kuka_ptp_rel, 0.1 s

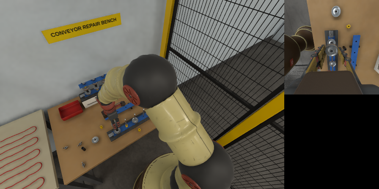R joints -27 8 34 103 0 36 -78, 464 226 154, -1 0 -100, 96 26 0, 47. Torso joints 272. Base. Camera 49 172 937, 59 -19 -78, -30 -95 0

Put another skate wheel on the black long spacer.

PTP_REL {A1 0.01, A2 0.76, A3 0.47, A4 -0.23, A5 0.01, A6 -0.99, A7 -0.02}
GRIP(36.8)
